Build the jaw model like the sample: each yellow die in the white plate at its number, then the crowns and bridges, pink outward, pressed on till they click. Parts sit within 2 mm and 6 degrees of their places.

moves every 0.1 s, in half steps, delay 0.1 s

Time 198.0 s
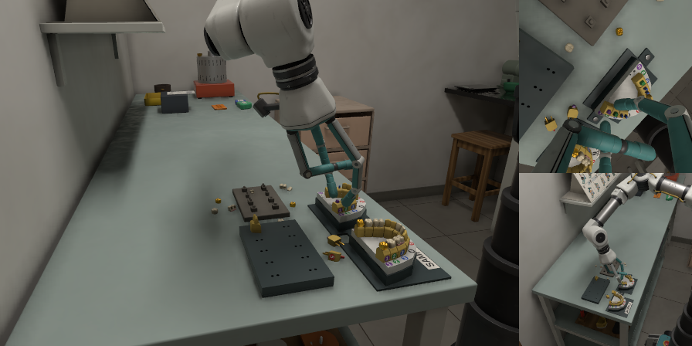C521 R532564383532594512587466536049t500553654i517510700m483510700e521456452

R499474493499544506500
R498482487498568508500
R497490485498590508500e510478552
R497498482497604505500
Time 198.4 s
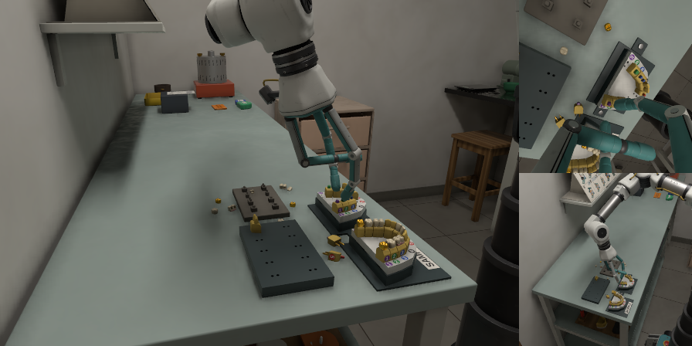C521 R531561381531595504594468516049t500553654i517510700m483510700e522453456

R496504479496612500500
R496512479494614494500e511514570
R496520479493614489500e510532568
R495526481492604486500e509538565
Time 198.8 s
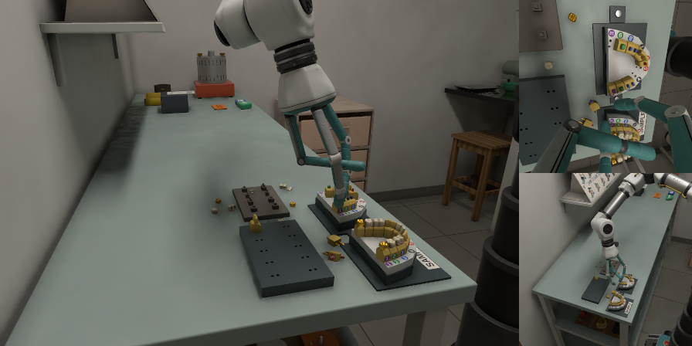C521 R530562377528595485587469462049t500553654i517510700m483510700e523451464

R496532484493590484500
R498536487494566487500
R500540491497544489500e501542523
R501530494499526495500e500536516
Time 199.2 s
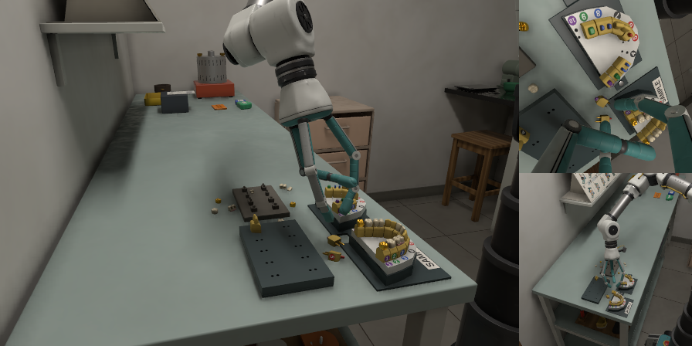C521 R529567374524592469559461429049t500553654i517510700m483510700e524456472

R500518496e499528511
Re499512506
hold
hold
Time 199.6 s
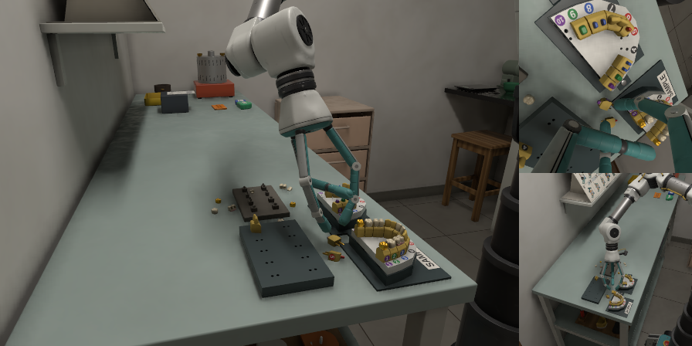C521 R529570373523591467552460425049t500553654i517510700m483510700e524460474

hold
R504512500
R506524501
R507532499
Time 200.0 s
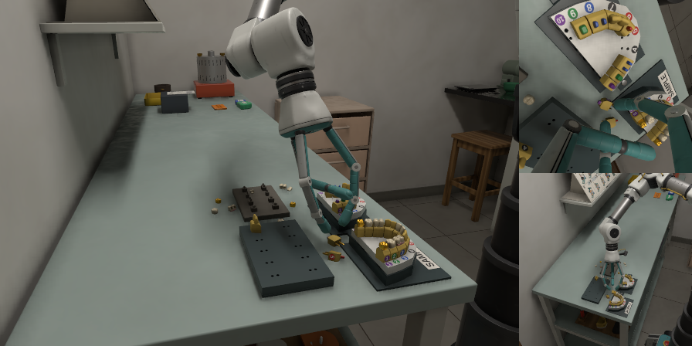C521 R529571373523591467552460425049t500553654i517510700m483510700e524460474

R505530499
R504522498
R501514498
R503508499
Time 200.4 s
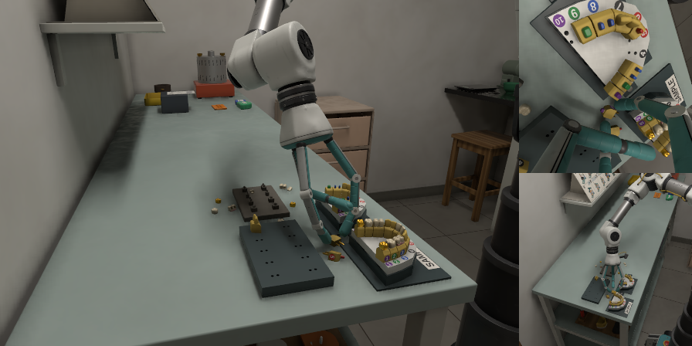C521 R529575373523591467552460425049t500553654i517510700m483510700e524463473

R503504499
R503502499
hold
hold
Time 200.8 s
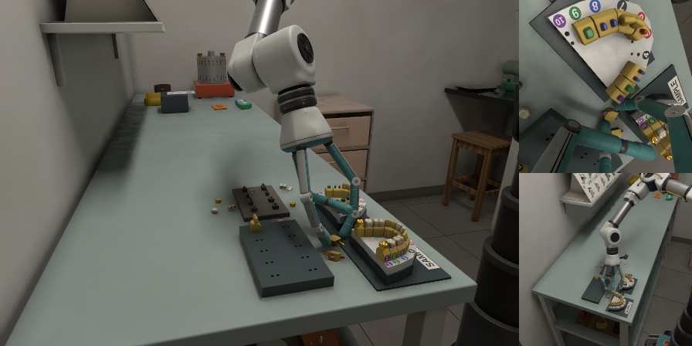C521 R529576373523591467552460425049t500553654i517510700m483510700e524464473

hold
Ri498498501m503499501
hold
Ri497498500
Ri496498499m504497499
Ri496498499m505497499
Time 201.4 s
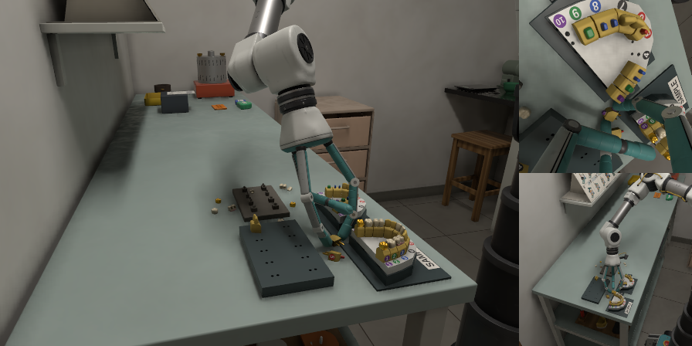C521 R529576373523591467552460425046t500553654i515508700m485509701e524464473

Ri496498499m505496498
Ri497498500m505496499
Ri497499500
hold
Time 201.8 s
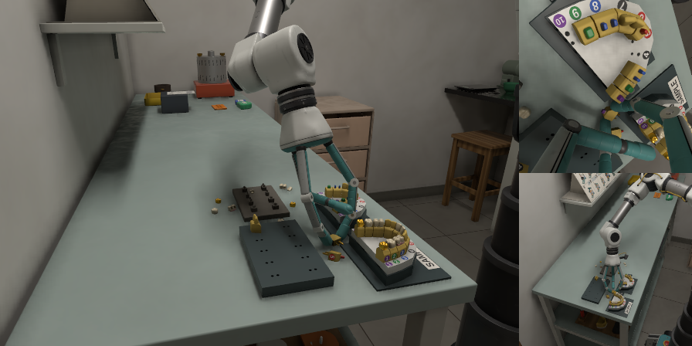C521 R529576373523591467552460425042t500553654i513507700m487507700e524464473

Ri496500500m505497498
Ri495500499
Ri494500499
Ri496500499m505499499
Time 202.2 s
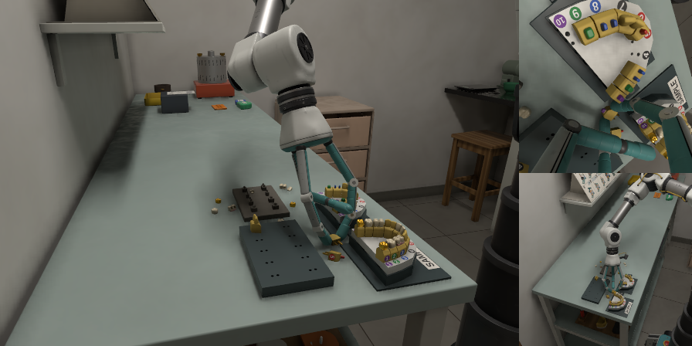C521 R529576373523591467552460425042t500553654i513507700m488505700e524464473

Ri496499499
Rm504500499
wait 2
R502498497i497498499
R502496497
R502492497
R503488499
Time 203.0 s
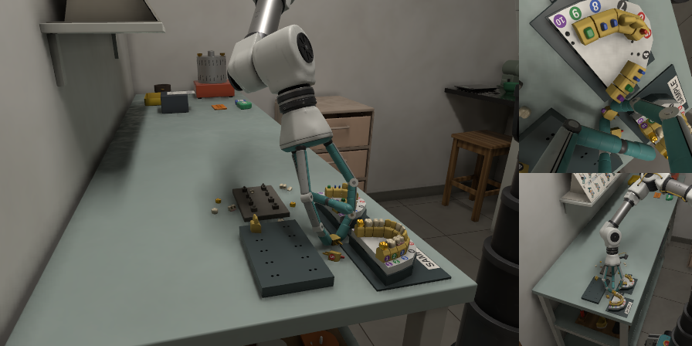C521 R529576373523591467552460425042t500553654i513507700m488506700e524464473

R503484499
R503478499i496500499m504499499
R503472499
R504468498m504498499
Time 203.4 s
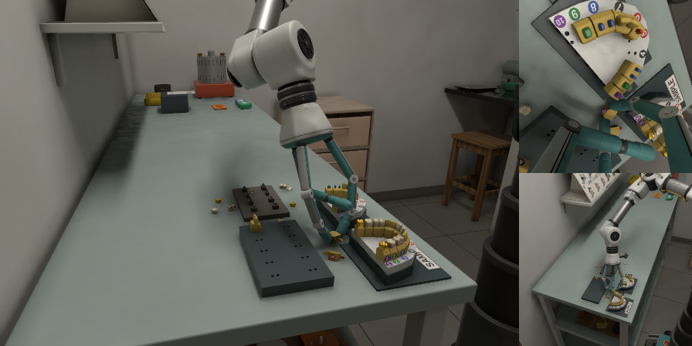C521 R529574373523592467552460425042t500553654i513506700m488506700e524462473

R502474497
R501482498
hold
hold
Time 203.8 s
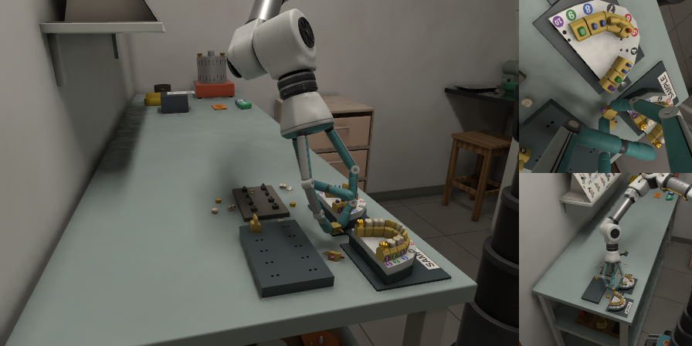C521 R529570373523592467552460425041t500553654i513506700m488505700e524460474

hold
hold
R490494494500504500500
R474488490500508500500
R447486484502514501500
